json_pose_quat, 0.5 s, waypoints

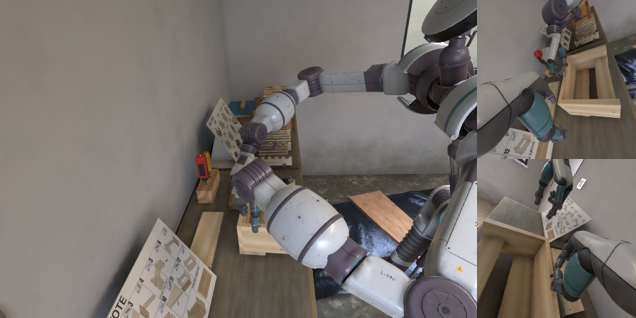R 693 -9 991, 6 14 -99, 44 88 16, 0, tips 24 45 133, 27 68 135, 9 55 81. L 648 197 1056, 0 1 -100, -49 87 1, 41, tips 21 -16 153, 22 -101 155, 8 -54 93. Base. Camera 536 945 1704, 14 -86 -49, -99 -11 -9
{"right": {"position": [0.693, -0.009, 0.991], "rotation": [0.013, 0.229, 0.970, 0.077], "gripper": 0.000, "thumb": [0.024, 0.045, 0.133], "index": [0.027, 0.068, 0.135], "middle": [0.009, 0.055, 0.081]}, "left": {"position": [0.648, 0.197, 1.056], "rotation": [0.000, -0.253, 0.967, 0.003], "gripper": 0.041, "thumb": [0.021, -0.016, 0.153], "index": [0.022, -0.101, 0.155], "middle": [0.008, -0.054, 0.093]}, "base": [0.000, 0.000, 0.000]}

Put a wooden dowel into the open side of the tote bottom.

{"right": {"position": [0.694, -0.011, 0.985], "thumb": [0.025, 0.047, 0.132], "index": [0.028, 0.066, 0.134], "middle": [0.009, 0.054, 0.082]}, "left": {"rotation": [-0.001, -0.254, 0.967, 0.004], "thumb": [0.022, -0.016, 0.153], "middle": [0.009, -0.054, 0.093]}}
